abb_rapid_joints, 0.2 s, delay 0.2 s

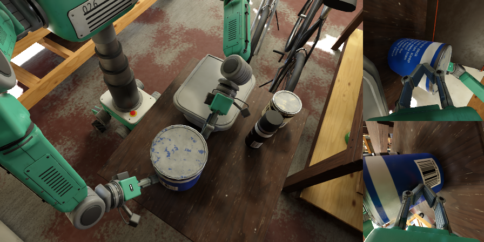R joints 119 21 -10 90 68 -56 138, 564 -331 99, 28 73 -62, -46 -46 -76, 0. L joints 91 6 72 64 -33 -29 46, 615 -142 169, 10 -83 -55, 33 -50 80, 0. Torso joints 274. Camera 702 -401 736, -27 40 -88, 80 60 2
T_ROB_R: MoveAbsJ [119.2,20.6,-10.0,90.2,68.2,-56.3,138.3], vmax, fine, tool0;
T_ROB_R: g_MoveTo 0.0;
T_ROB_L: MoveAbsJ [90.6,5.7,72.0,63.9,-33.0,-29.4,45.6], vmax, fine, tool0;
T_ROB_L: g_MoveTo 0.0;
Set_torso [273.5];

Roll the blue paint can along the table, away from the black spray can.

T_ROB_R: MoveAbsJ [116.9,22.3,-9.2,86.8,66.7,-60.8,140.6], vmax, fine, tool0;
T_ROB_L: MoveAbsJ [93.3,1.6,71.4,62.7,-32.2,-28.6,48.2], vmax, fine, tool0;
